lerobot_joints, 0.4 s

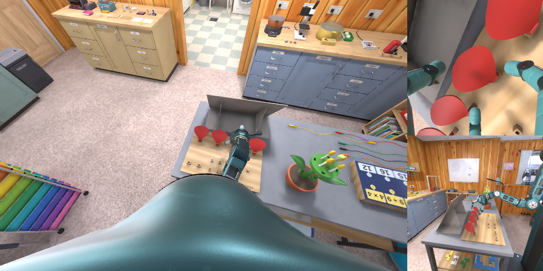R joints 26 1 108 16 -42 163, 515 -174 112, 45 -13 -88, -86 21 -47, 90, tips 0 -53 152, 46 27 152, -46 27 152. Torso joints 799. Base. Camera 99 2 819, 53 2 -85, 3 -100 0
{"j1.pos": 25.8, "j2.pos": 0.8, "j3.pos": 107.7, "j4.pos": 15.9, "j5.pos": -42.0, "j6.pos": 162.7, "grip.pos": 61, "thumb_x.pos": 0.0, "thumb_y.pos": -53.5, "thumb_z.pos": 152.3, "index_x.pos": 46.2, "index_y.pos": 26.7, "index_z.pos": 152.2, "middle_x.pos": -46.4, "middle_y.pos": 26.8, "middle_z.pos": 152.4, "t1.pos": 798.8, "forward.pos": 0.0, "left.pos": 0.0, "turn_left.pos": 0.0}

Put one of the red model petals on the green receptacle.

{"j1.pos": 26.0, "j2.pos": 1.4, "j3.pos": 105.6, "j4.pos": 17.1, "j5.pos": -40.5, "j6.pos": 161.5, "grip.pos": 61, "thumb_x.pos": 0.0, "thumb_y.pos": -53.7, "thumb_z.pos": 152.3, "index_x.pos": 46.5, "index_y.pos": 26.8, "index_z.pos": 152.2, "middle_x.pos": -46.8, "middle_y.pos": 26.9, "middle_z.pos": 152.4, "t1.pos": 798.8, "forward.pos": 0.0, "left.pos": 0.0, "turn_left.pos": 0.0}
